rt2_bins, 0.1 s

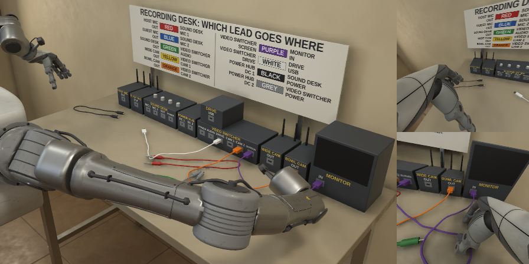R 667 -472 872, 10 41 -91, 97 -23 0, 16, tips 16 28 122, 18 74 123, 7 47 80, -11 44 71. L 501 437 1094, 27 -32 -91, -77 -64 0, 104, tips 9 10 133, 25 -112 135, 6 -113 135, -11 -113 131. Base. Camera -206 -934 1609, 65 61 -45, 68 -73 0

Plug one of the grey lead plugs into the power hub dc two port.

0 128 128 140 128 128 126 232 128 128 128 128 128 128 128 128 128 128 128 128 128 128 128 128 128 128 0 128 128 128 128 128 128 128 128 128 128 128 128 128 128 128
